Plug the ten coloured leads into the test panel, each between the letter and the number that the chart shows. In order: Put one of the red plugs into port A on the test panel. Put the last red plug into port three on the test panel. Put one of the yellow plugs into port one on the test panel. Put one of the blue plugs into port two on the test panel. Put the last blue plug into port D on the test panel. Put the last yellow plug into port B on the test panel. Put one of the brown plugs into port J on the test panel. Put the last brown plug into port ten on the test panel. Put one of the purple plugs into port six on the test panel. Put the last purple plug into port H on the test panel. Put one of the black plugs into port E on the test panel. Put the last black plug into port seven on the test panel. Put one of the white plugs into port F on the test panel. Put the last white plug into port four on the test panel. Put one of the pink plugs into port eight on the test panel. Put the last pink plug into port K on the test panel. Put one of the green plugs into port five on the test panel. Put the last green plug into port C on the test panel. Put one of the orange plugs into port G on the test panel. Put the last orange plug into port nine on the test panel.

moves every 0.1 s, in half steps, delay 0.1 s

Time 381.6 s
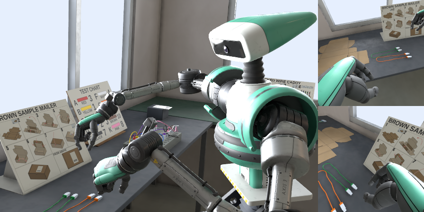C512 R440617603503589454400502497008t515530624i516564625m507544574r490540566l479539559e538560662 L478609495511587549597501475009t515470624i515436625m506456574r490460566l479461559e566601428

B501519512
B501512507
hold
hold
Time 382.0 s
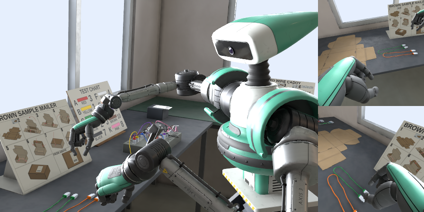C512 R439617587505589454400502493008t515530624i516564625m507544574r490540566l479539559e534560652 L481609481509587549598501479009t515470624i515436625m506456574r490460566l479461559e571601419

hold
hold
hold
R499502494510502501500 L504482486498496500500
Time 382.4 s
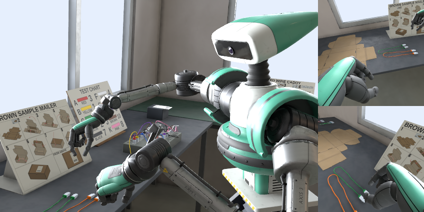C512 R439618587505589454400502493008t515530624i516564625m507544574r490540566l479539559e534560652 L481608481509587549598501479009t515470624i515436625m506456574r490460566l479461559e571601418

R499508492520504502500 L507460473494494501500
R498516488536506502500 L512434451490488501500
R496524485548508504500 L516416435486484500500
R491528479558510505500 L518400420482480500500
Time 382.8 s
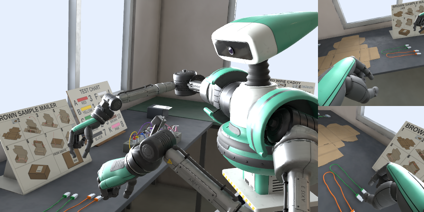C512 R438620586503594466400501495008t515530624i516564625m507544574r490540566l479539559e532560651 L483601475507589546599501484009t515470624i515436625m506456574r490460566l479461559e571597415

R489534476564512504500 L519396412480478502500
R489538476568512502500 L522402402478474501500
R489540478568512502500e409500424 L525414394474472501500
R489540476568510500500 L525430394474470501500
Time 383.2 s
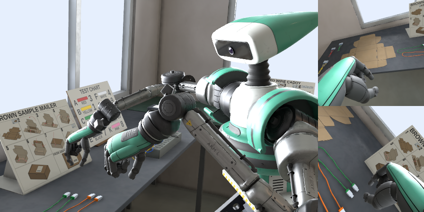C512 R436626583499600508400498502008t515530624i516564625m507544574r490540566l479539559e518560642 L486581457500594534600501500009t515470624i515436625m506456574r490460566l479461559e573584409

R489540478571510499500 L522448402474472501500
R491542479569512496500 L516464421480478502500
R491544479567512496500 L511478445486484500500
R490546483559510495500 L505490472492492499500
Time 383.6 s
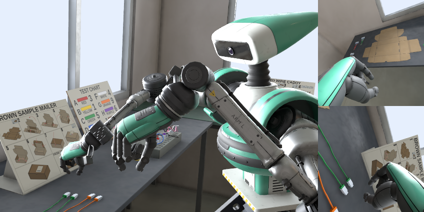C512 R434634581500585552400495509008t515530624i516564625m507544574r490540566l479539559e501563622 L491570437494598517598503518009t515470624i515436625m506456574r490460566l479461559e579574405

R492548487547506494500
R497546494529504496500e484530432
R500540496e495522461
R502524500e500512486 L502498502
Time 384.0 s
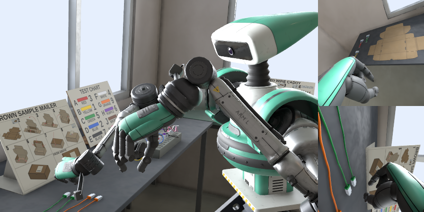C512 R432643579506564577401495512008t515530624i516564625m507544574r490540566l479539559e494570602 L491569433494599513598503522009t515470624i515436625m506456574r490460566l479461559e580573404

hold
hold
hold
R502512496504510500500
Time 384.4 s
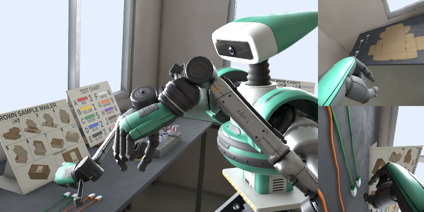C512 R432646579506563578401494512008t515530624i516564625m507544574r490540566l479539559e494571601 L492569433494599513598503522009t515470624i515436625m506456574r490460566l479461559e580573404

R503524494506520499500
R505534493508522499500
R503534494506520499500
R504534497504512499500
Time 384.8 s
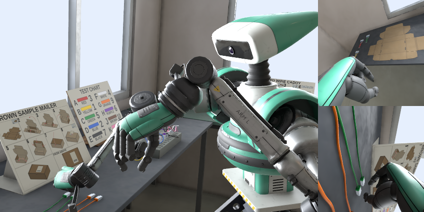C512 R433650578515560579403494522008t515530624i516564625m507544574r490540566l479539559e494576594 L491569433494599513598503522009t515470624i515436625m506456574r490460566l479461559e580573405

R502530498502506500500
R502520500
hold
Rt503500500
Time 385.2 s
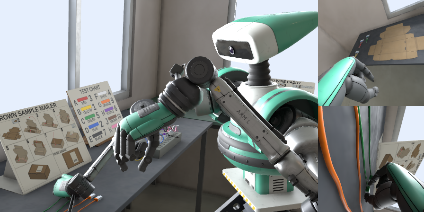C512 R434655577520558579404494528008t512531624i515563625m507544574r490540566l479539559e495581587 L492569433494599513598503522009t515470624i515436625m506456574r490460566l479461559e580573404

Rt503505499i500496499m500500499l500500499
Rt503510498i501492498m500500497r500500497l501500498
R500504504t504513497i502488497l501501497
R500502502t504511497m500500497
Rt503509498i502489497m500500497r500500497l501500497
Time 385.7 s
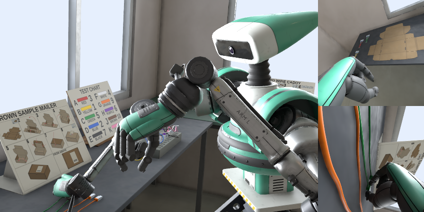C512 R434655577519558579404493528001t513537623i516561624m507544572r490540563l479539557e495581587 L492569433494599513598503522009t515470624i515436625m506456574r490460566l479461559e580573405

Rm500500497l500500498
Ri502489496m500500497r500500497l500500498
Rt502510497i502488496m500500497r499500497l500500498
Rm500500497l500501498
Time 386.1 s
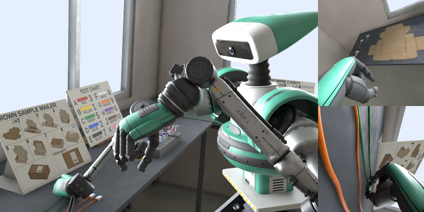C512 R434655577519558579404493528000t514537623i516561625m507544568r491540560l479540554e495581588 L492569433494599513598503521009t515470624i515436625m506456574r490460566l479461559e580573405

R502502502
R502492500m500500497r500501498l500501498
R502482500
R500474502t502508497i501490497m500501497l500501499
R500476502t502504499i501495499r500501499l500501499
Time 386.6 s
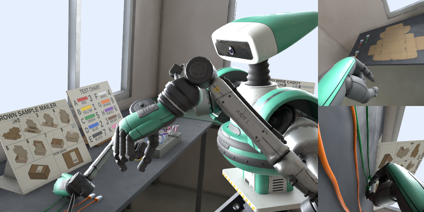C512 R434653577519558579404494528000t514537623i516560624m507544564r490541557l478541552e495580589 L491569433494599513598503522009t515470624i515436625m506456574r490460566l479461559e580573405

R500484500t501502499i500496499m500501500r500502500l500501500
hold
Rm500500502l501500501
Rt501504499r500500501
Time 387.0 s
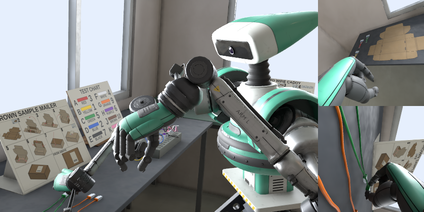C512 R434650578519558579404494528001t514536623i516560625m507545563r490542557l478542551e494578590 L492569433494599513598503522009t515470624i515436625m506456574r490460566l479461559e580573405

R500496500
R498480498500496500500
R495456495500492500500e492466517
R491424491500488500500e491446527
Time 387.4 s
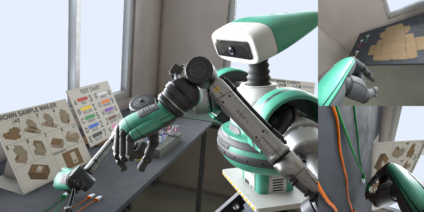C512 R434648577518558579404494526001t514536623i516560625m507545565r490542558l479542552e494577591 L491569433494599513598503521009t515470624i515436625m506456574r490460566l479461559e580573405

R490400487500484500500e492436533
R488380484500480500500e497428540
R486372482500474498500t500506499i501494499e501426540
R482366482500472498500t500507498i501493498m499500499r499500499e507424541
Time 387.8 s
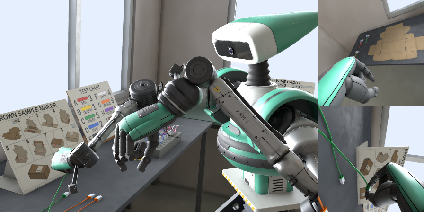C512 R431627575507558581401493514001t514536623i516560625m507545565r490542558l479542552e492565598 L491569433494599513598503521009t515470624i515436625m506456574r490460566l479461559e580573404

R482366482500472500500t500509497i502491497r499501499e510428535
R482364484500472500500t500507498i501493498l500500499e515434538
R483364488500470500500t500504499i500496499e519438539
R483364494500472500500t501504499l500499500e525438541
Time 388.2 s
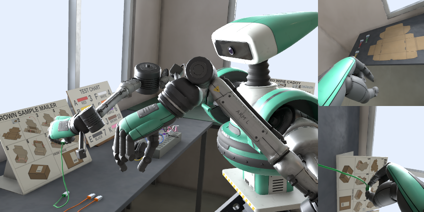C512 R427599571491558581400494493001t513536623i516560625m506545564r490543557l478542552e494550606 L491569433494599513598503521009t515470624i515436625m506456574r490460566l479461559e580573404

R484364500500472500500m500500501r500499501e528438536
R483364506500472500500t501506499i501494499
R484364512500472500500t501507498i501493498
R484366516500472500500t501508497i501491497m500500499r500501499l500501500
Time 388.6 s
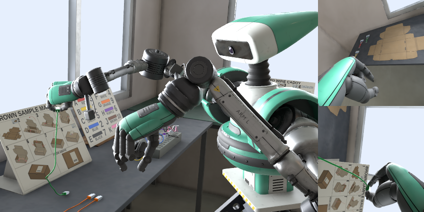C512 R423575571477558578403494476001t513536624i516560625m506545564r490542558l478541552e499538614 L491569433494599513598503522009t515470624i515436625m506456574r490460566l479461559e580573405

R484368518500472500500t501510497i501490497e532462532
R486378518498476500500t502511496i502489496l500501499e529464524
R488392515498478500500t502513496i502488496r500500499
R491420511500484500500t502512496
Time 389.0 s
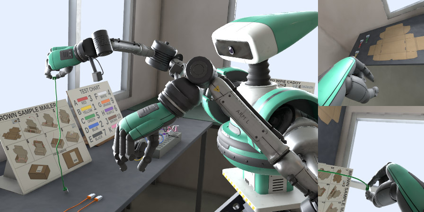C512 R419546574462559571410494456001t513537623i516559625m506545563r490543557l478542551e506531620 L491569434494599513598503521009t515470624i515436625m506456574r490460566l479461559e580573405

R493446507500488502500m500500499
R497474506
R500490504t501508498i501492498
Rt501504499i501496499
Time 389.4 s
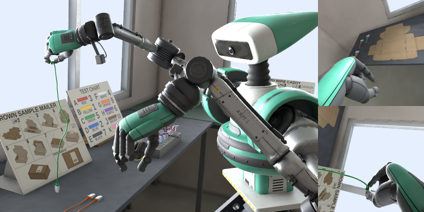C512 R418536575456559568414494450000t513537623i516559625m506545563r490543556l478542551e508528622 L491569433494599513598503522009t515470624i515436625m506456574r490460566l479461559e580573404

Rm500500501r500500501l501500501
Rm500500502
Rl501499501
B498497500
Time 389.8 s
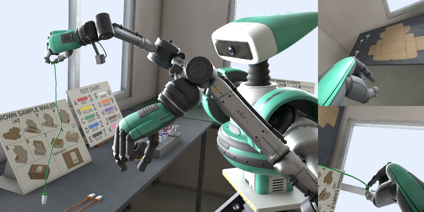C512 R417536575456559568414494450001t513536624i516560625m506545564r490543557l478542552e508528622 L491569433494599513598503522009t515470624i515436625m506456574r490460566l479461559e580573404

B496492500
B493486500
R503498506500500500500 B491481500
B488476499
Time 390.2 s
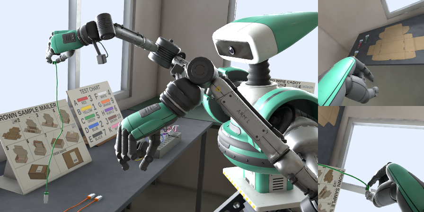C512 R419536579456559568414494450001t513536624i516560625m506545564r490543557l478541552e509528625 L493569437494599514598503521009t515470624i515436625m506456574r490460566l479461559e581573408

B485471499
B483466499
B481462500
B479459500
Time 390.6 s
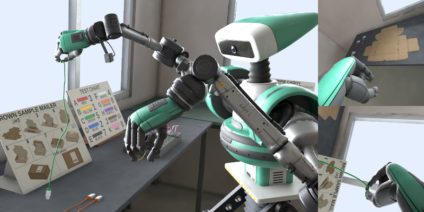C512 R423536592457558569414494450001t513536624i516560625m506545564r490543557l478541552e513528637 L496569451494599514598503521009t515470624i515436625m506456574r490460566l479461559e585573420

B477455499
B476452499
B475450499
B474449499
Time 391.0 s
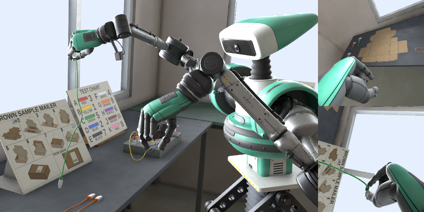C512 R429536613457558569413494450001t513536624i516560625m506545564r490543557l478541552e519528656 L502569471494599513598503521009t515470624i515436625m506456574r490460566l479461559e590573439

B473447499
B473446499
B473446499
R500500502 B473447499
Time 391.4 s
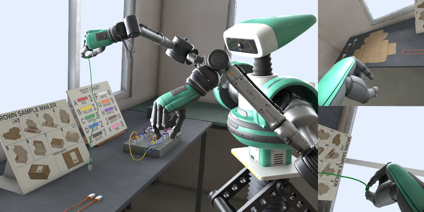C512 R436536637457558569413494451001t513536624i516560625m506545564r490543557l478541552e526528679 L509569494494599513598503521009t515470624i515436625m506456574r490460566l479461559e597573462

B473448499
B474450499
B476452499
B477454500
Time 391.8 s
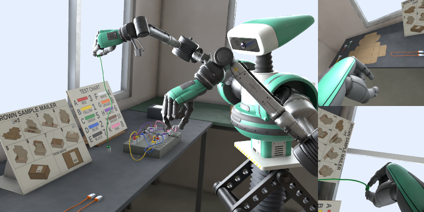C512 R443536657457559569413494451001t513536624i516560625m506545564r490543557l478541552e533528702 L515569515494599513598503521009t515470624i515436625m506456574r490460566l479461559e604573485

B479457500
Rt502505499i500495498m500500501r500500501l500500501 B480462499
B483466499
B485470499
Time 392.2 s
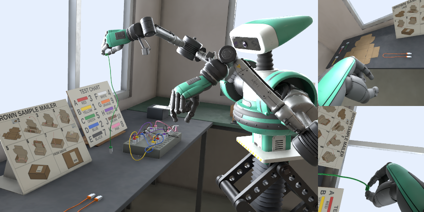C512 R449536679457559569413494451001t514536624i516560625m506545565r490543558l478541552e539528721 L522568536494599513598503520009t515470624i515436625m506456574r490460566l479461559e610573504

B487474500
B489480500
B493485500
B496491499
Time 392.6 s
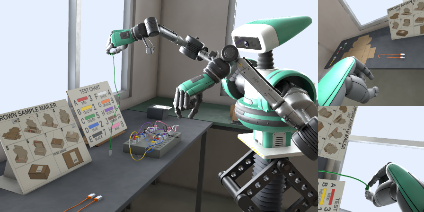C512 R452536688457559569413494451001t514536624i516560625m506545565r490543558l478541553e543528733 L525569546494599513598503520009t515470624i515436625m506456574r490460566l479461559e613573515

hold
hold
hold
hold
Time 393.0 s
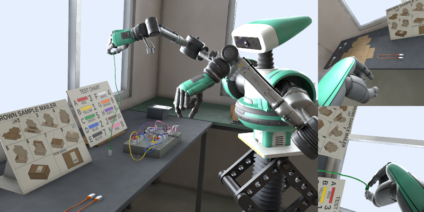C512 R453536690457558569413494451001t514536624i516560625m506545565r490543558l478541553e544528735 L525569548494599513598503520009t515470624i515436625m506456574r490460566l479461559e614573518

hold
hold
hold
hold
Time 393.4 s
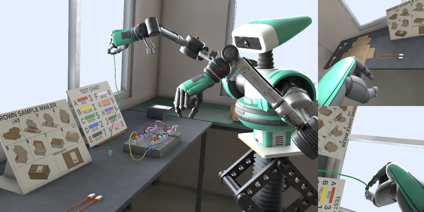C512 R453536691457559569413494451001t514536624i516560625m506545565r490543558l478541553e544528735 L525569548494599513598503520009t515470624i515436625m506456574r490460566l479461559e614573518

hold
hold
Rt500505498
R500500498 L501500504
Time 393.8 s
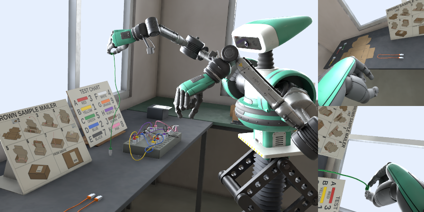C512 R453536690457558569413494451001t514536624i516560625m506545565r490543558l478541553e544528735 L525569548494599513598503520009t515470624i515436625m506456574r490460566l479461559e614573517

R494500481 L502504518502504500500
R489498462 L501512538504508499500
R484498448 L500524564506514497500
R483500441 L501534589508518497500
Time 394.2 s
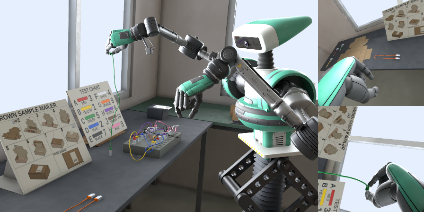C512 R452536686457559569413494451001t514536623i516560625m506545565r490543558l478541553e542528732 L525570553495599515599502517009t515470624i515436625m506456574r490460566l479461559e613573518

R483500441 L500542611510524497500
R483500441 L501546621512526498500
R481498439 L502548627512526498500
R480498433498500500500e484490434 L502548627512526498500
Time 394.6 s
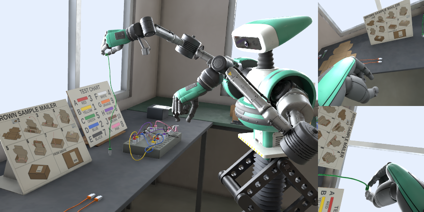C512 R448536673458559569413494451001t514536623i516560625m506545565r490543558l478541553e538527722 L526579576500597523600500500009t515470624i515436625m506456574r490460566l479461559e607577519

R480500433 L500548627513528496500
R482500435t500506499 L501548625515528496500
R483504439498498500500t500507498i501493498m500500499r500500499l501500499 L500548627515530496500
R483502441t500505499i501495499 L500548627514530498500
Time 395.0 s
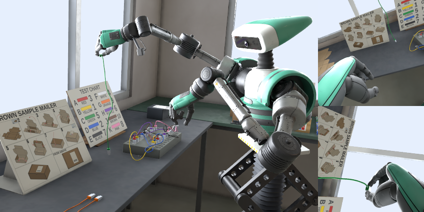C512 R445537660458559569413494452001t513536624i516560625m506545565r490543558l478541553e535526708 L526589602508595530598498481009t515470624i515436625m506456574r490460566l479461559e593587526

R485504442 L500548629514530498500
R487508446498500500500t501505498m500500501 L500548627515530496500
R501520474l500500501 L500548627515532496500
R517530508498500500500 L499548625515532496500
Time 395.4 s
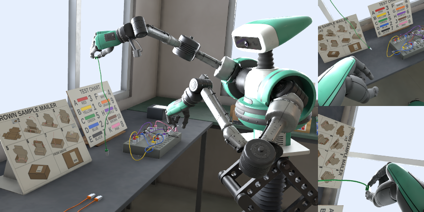C512 R442538648458561568413494452001t513536624i516560625m506545565r490542558l479541552e534527695 L526598629518591536591498459009t515470624i515436625m506456574r490460566l479461559e582597539

R532536538496500500500e501500571 L499544619514528498500
R538536551t502506499i501494498 L499538605512524498500
R553536561496500498500t502507498i501492497m500500499r500500499l500501499 L501528577510518499500
R566540567496500498500t502509497i501491497m500500498 L500520548508512499500
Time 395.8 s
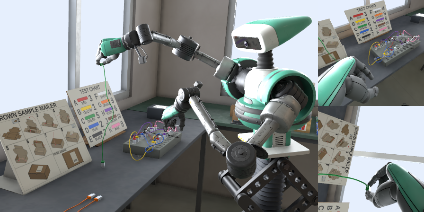C512 R448546656458562566413493451001t513536623i516560625m506545565r490543558l478541553e533528705 L527607652528588539581500442009t515470624i515436625m506456574r490460566l479461559e573604553

R579542576495500495500t501511497i501490497 L499510524
R584546585493500495500t501512496i501489496r500501499l500500499e538518614
R588544589491502493500t502512496i502488496e549520611
R587542591491502493500t502512496i502487496e555530606
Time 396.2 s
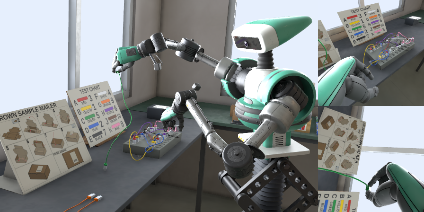C512 R464555672459566563413493451000t513537623i516560625m506545563r490543556l478542551e538531728 L527608657530586540579501439009t515470624i515436625m506456574r490460566l479461559e572606558

R586542589491502493500e564534601
R582546589487504492500
R574558586475514487500
R564572585462524481500
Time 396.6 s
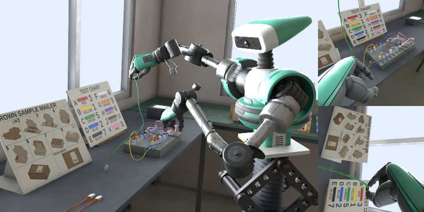C512 R478563688462571559413493452000t513537623i516560625m506545563r490543556l478542551e551538750 L526608657530586541579501439009t515470624i515436625m506456574r490460566l479461559e572606558

R553582579452532480500
R545588572444536479500
R544590570442538483500 L500500500
R544590570441538487500t503511496i502489496
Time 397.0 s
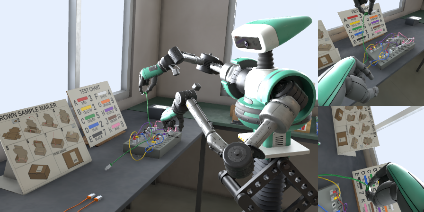C512 R491582705485593534403493476000t513537623i516560625m506545563r490543556l478542551e568550764 L526608657530586541579501439009t515470624i515436625m506456574r490460566l479461559e572606558

R544590570441536491500t503507498i501493498m500501499
R546592570440536495500t502505499i500496499m500501500e636550521
R546594570439538501500m500500501r500499501l501500501e644550508
R548594570439538505500m500499502e644548492
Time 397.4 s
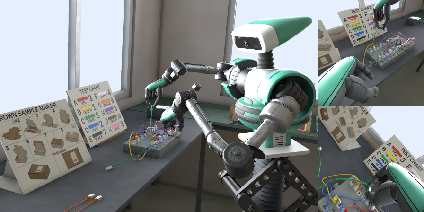C512 R500599716495600501400495501001t514536624i516560625m506545563r490543556l478542551e592560771 L526609657530586541579501439009t515470624i515436625m506456574r490460566l479461559e572606558

R548594570440536509500i501495498e642536479
R550596569442536511500i501494498e625530467 Le500504500
R545590560448532512500e597524466
R534580549458526511500t501507498i501492498e566518472
